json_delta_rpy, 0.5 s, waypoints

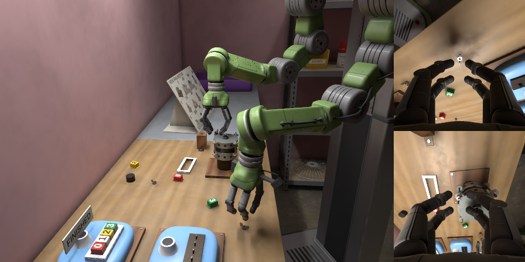R 472 -90 149, 5 9 -100, -90 43 0, 25, tips 19 -20 146, 18 21 146, -18 21 147, -18 -20 147. L 508 281 63, 6 -8 -99, 80 60 0, 20, tips 18 18 147, 18 -18 147, -18 -18 146, -18 18 146. Base. Camera 768 906 563, -20 -91 -37, -97 23 -4

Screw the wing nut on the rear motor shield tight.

{"right": {"position": {"x": -6.6, "y": -0.6, "z": -0.6}, "rotation": {"roll": 0.3, "pitch": -0.1, "yaw": 68.8}, "thumb": {"thumb_x": 0.0, "thumb_y": 0.3, "thumb_z": -0.4}, "index": {"index_x": 0.0, "index_y": -0.4, "index_z": -0.1}, "middle": {"middle_x": 0.0, "middle_y": -0.5, "middle_z": 0.0}, "ring": {"ring_x": 0.0, "ring_y": 0.2, "ring_z": 0.1}}, "left": {"position": {"x": 0.1, "y": 0.3, "z": -0.1}, "index": {"index_x": 0.0, "index_y": -0.3, "index_z": 0.1}, "middle": {"middle_x": 0.0, "middle_y": 0.0, "middle_z": 0.1}, "ring": {"ring_x": 0.0, "ring_y": -0.3, "ring_z": -0.3}}, "base": {"forward": 0.0, "left": 0.2, "turn_left": 0.0}}
